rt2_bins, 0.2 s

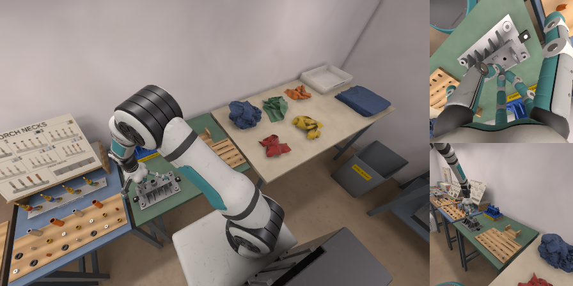R 509 279 936, -1 -1 -100, 100 1 -1, 9, tips 0 -12 147, 98 -32 140, 8 11 147, -7 10 147, -105 -34 136. Base. Camera 9 153 1733, 54 -30 -79, -48 -88 0

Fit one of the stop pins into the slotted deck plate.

0 129 135 113 128 128 128 255 128 128 128 128 128 128 128 128 128 128 128 128 128 128 128 128 128 128
